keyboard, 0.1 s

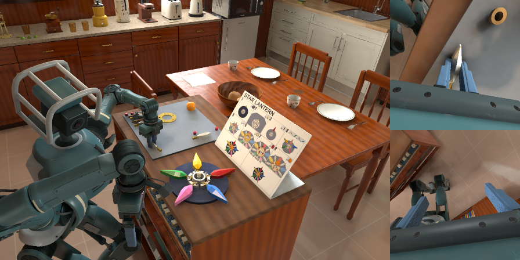R -133 632 530, 0 100 0, -1 0 -100, 110. L -185 887 1213, 0 100 -1, 65 1 76, 17. Base. Camera 911, 1 55 83, 100 -2 0

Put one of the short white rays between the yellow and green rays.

L> r5 x17
